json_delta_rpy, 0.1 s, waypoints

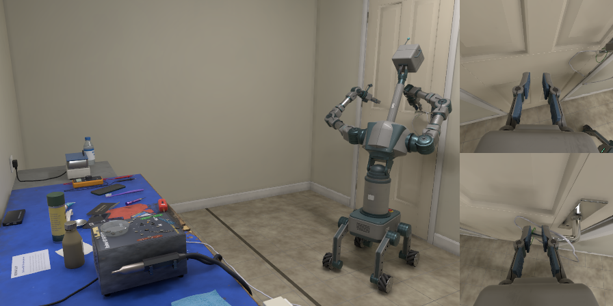R 671 24 290, 74 -11 -67, -14 -99 1, 20. L 667 346 324, 77 -49 -41, -53 -85 0, 24. Base. Camera -2315 -1013 588, 67 71 -22, 72 -69 -1

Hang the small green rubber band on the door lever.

{"right": {"position": {"x": -2.1, "y": -1.7, "z": 1.4}, "rotation": {"roll": 0.1, "pitch": 0.2, "yaw": -0.1}}, "left": {"position": {"x": 0.1, "y": -0.1, "z": 0.0}, "rotation": {"roll": -0.2, "pitch": 0.5, "yaw": 0.6}}, "base": {"forward": 0.2, "left": -0.1, "turn_left": 0.0}}
